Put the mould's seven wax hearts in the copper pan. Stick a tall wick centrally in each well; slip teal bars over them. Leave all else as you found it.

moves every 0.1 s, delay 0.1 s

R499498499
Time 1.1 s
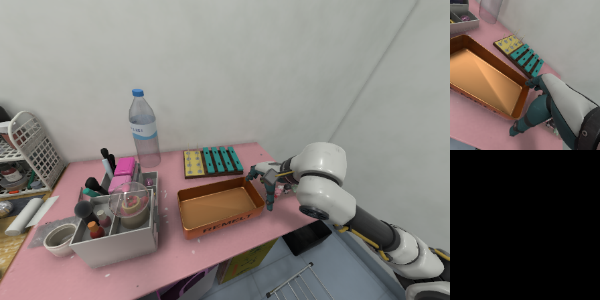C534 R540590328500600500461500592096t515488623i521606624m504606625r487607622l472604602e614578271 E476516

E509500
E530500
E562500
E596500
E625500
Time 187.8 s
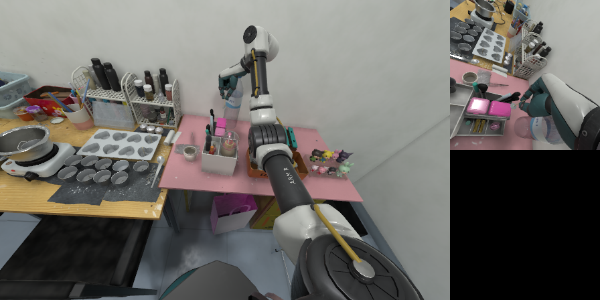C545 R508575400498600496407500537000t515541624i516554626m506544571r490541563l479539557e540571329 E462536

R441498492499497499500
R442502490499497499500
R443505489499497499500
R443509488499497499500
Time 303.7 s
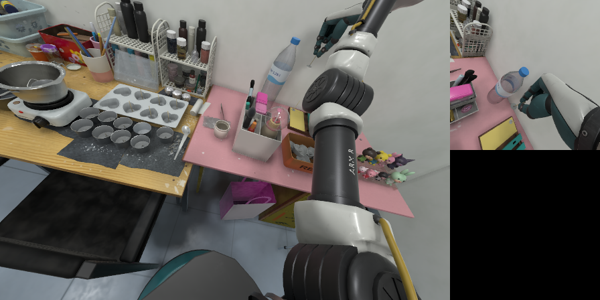C551 R589532396501600506461495592000t515537625i517552625m506543570r491540563l479539557e567533320 E462536

R451468495501497500500
R449473497501497500500
R446479498501496500500
R444483499500496500500
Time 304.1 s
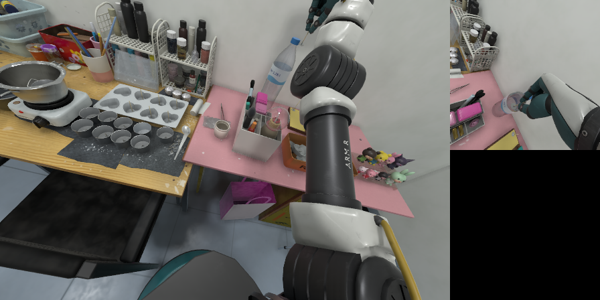C551 R570519394500600508457493590000t515537625i517552625m506543570r491540563l479539557e555526320 E462536

R443489500500496500500
R442494501500496500500
R442499501500496500500
R442502501500496500500
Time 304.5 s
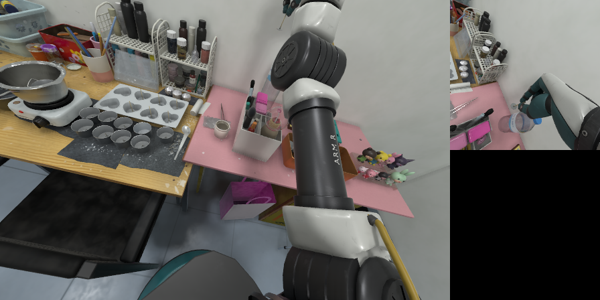C551 R547515395500600508452493588000t515537625i517552625m506543570r491540563l479539557e542524321 E462536

R443506500500496500500
R444509500499496501500
R444511500499496501500
R444513499499496500500
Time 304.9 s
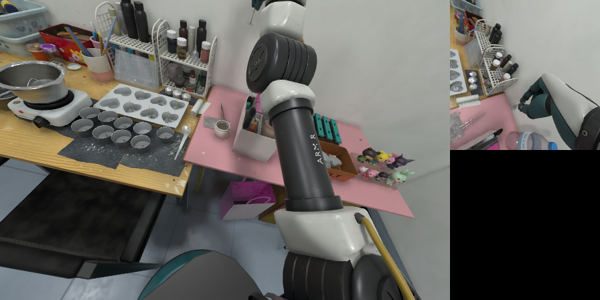C551 R524517396500600507448494585000t515537625i517552625m506543570r491540563l479539557e530527320 E462536

R444516497500496500500
R445517496500496500500
R446519495499495500500
R447519494499495500500
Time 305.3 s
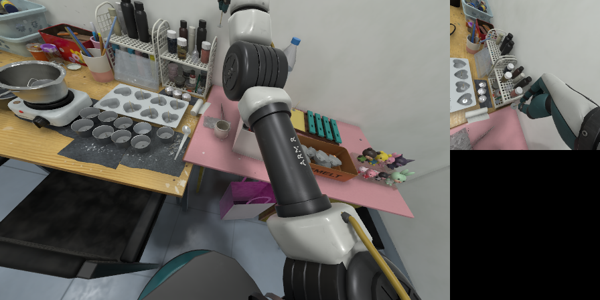C551 R499525396500600506442495581000t515537625i517552625m506543570r491540563l479539557e517532318 E462536

R447522492499495500500
R447522490499496500500
R450523488499496500500
R450524486499496500500
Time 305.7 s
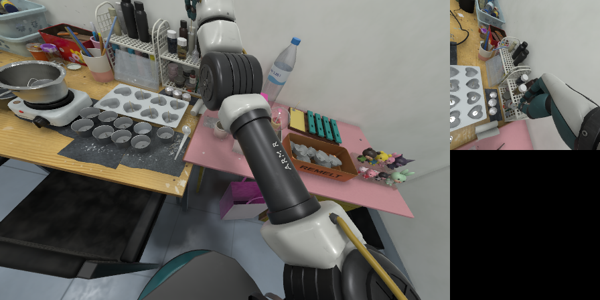C551 R480533394500600504438497578000t515537625i517552625m506543570r491540563l479539557e509536315 E462536

R451525485500496500500
R451525483500496500500
R452527482499495500500
R453528481499495500500
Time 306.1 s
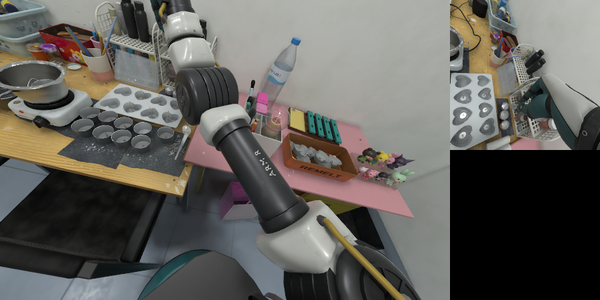C551 R460544388500600503433498574000t515537625i517552625m506543570r491540563l479539557e500543311 E462536

R455529480499496500500
R455531479499496500500
R458531479500496500500
R459532478500496500500
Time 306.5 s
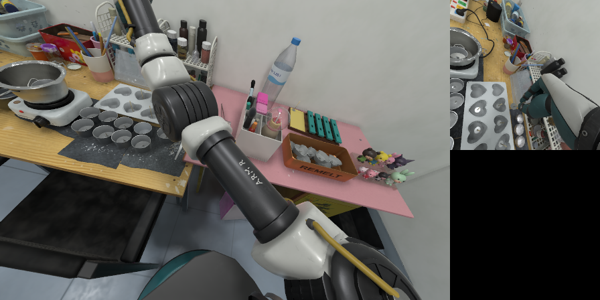C551 R441556381500600501429499570000t515537625i517552625m506543570r491540563l479539557e492549305 E462536

R460535477499496500500
R463537478499496500500
R467541480500496500500
R472543482500497500500
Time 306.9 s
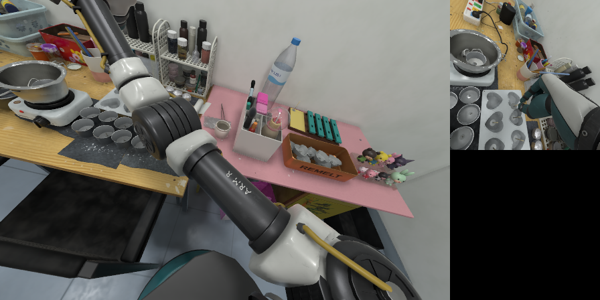C551 R425571373500600500425500566000t515537625i517552625m506543570r491540563l479539557e485555299 E462536

R481539486
R490531492500499500500
R497517496
R499506498
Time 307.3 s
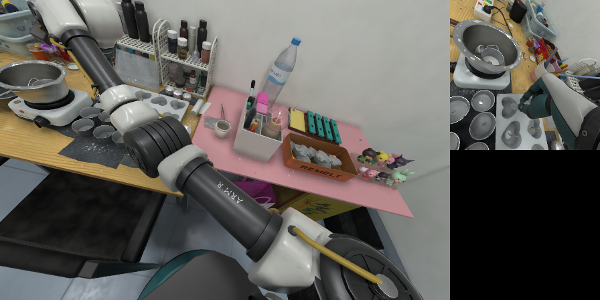C551 R417587368500600500423500564000t515537625i517552625m506543570r491540563l479539557e482563294 E462536

R500498498
hold
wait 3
R502498499
hold
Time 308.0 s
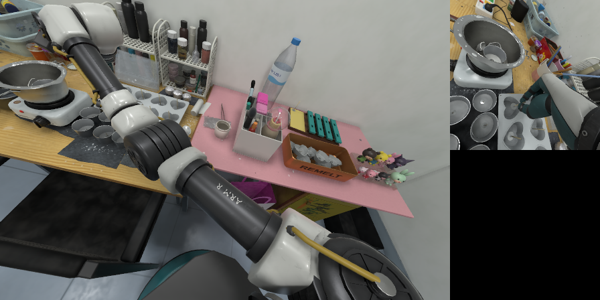C551 R416589368500600500423500563000t515537625i517552625m506543570r491540563l479539557e482564294 E462536

R502498499
hold
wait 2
R501506499502500501500
R501514500504500501500
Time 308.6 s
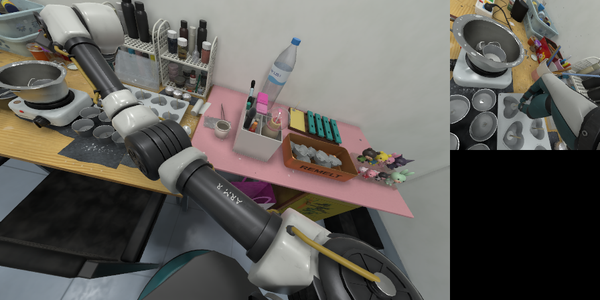C551 R417589368500600500423500563000t515537625i517552625m506543570r491540563l479539557e482564294 E462536

R500522500
R499521499
R500518498
R500512498
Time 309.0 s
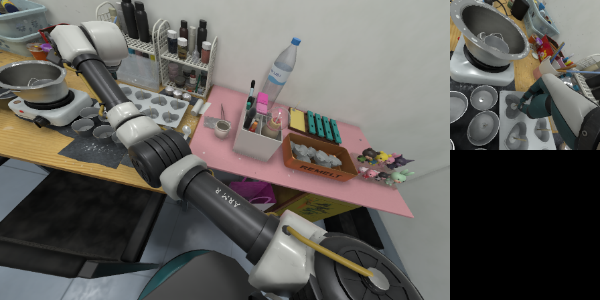C551 R417596369500600503423497563000t515537625i517552625m506543570r491540563l479539557e483570292 E462536

R500504498501500500500
hold
hold
hold
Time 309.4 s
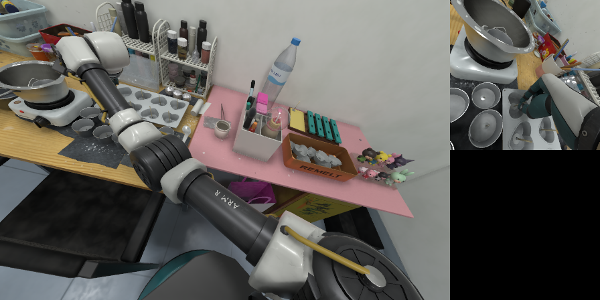C551 R417600369499600504423497563000t515538625i517552625m506543570r491540563l479539557e483573292 E462536

R500498499
hold
R501497499
hold
hold
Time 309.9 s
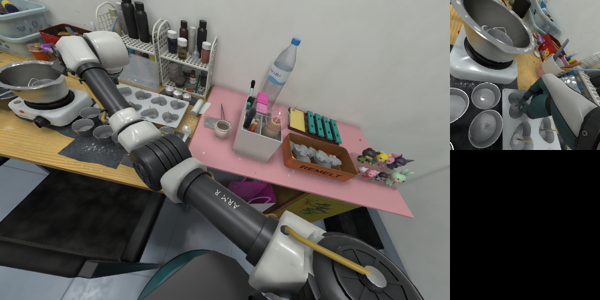C551 R417599369500600504423497563000t515538625i517552625m506543570r491540563l479539557e483572292 E462536

hold
R500498498t500501500i500499500
R500497498t500501500i500499500
Rt500498500i500502500
